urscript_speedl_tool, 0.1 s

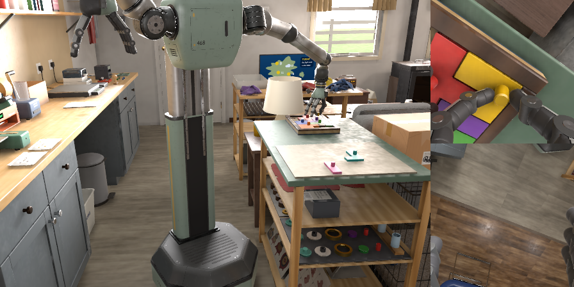R -298 70 975, 0 100 0, 86 0 50, 126, tips 0 -75 145, 23 74 147, 0 74 147, -23 74 147. L 592 531 2031, -2 100 -5, 84 4 53, 13, tips 0 16 145, 23 -78 145, 0 -15 146, -23 -78 145. Base. Camera 1365, -1 33 94, 100 2 0

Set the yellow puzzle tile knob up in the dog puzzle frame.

speedl(in_tool([0.000, 0.000, 0.000, 0.00, 0.00, 0.00]), a=5) # right
rq_move(0) # right
set_thumb([0.000, 0.000, 0.000]) # right
set_index([0.000, 0.000, 0.000]) # right
set_middle([0.000, 0.000, 0.000]) # right
set_ring([0.000, 0.000, 0.000]) # right
speedl(in_tool([-0.001, -0.001, -0.004, 0.00, 0.00, 0.00]), a=5) # left
rq_move(206) # left
set_thumb([0.000, 0.022, 0.003]) # left
set_index([0.000, -0.069, -0.040]) # left
set_middle([0.000, -0.021, 0.004]) # left
set_ring([0.000, -0.072, -0.041]) # left
set_base([0.000, 0.000, 0.00])
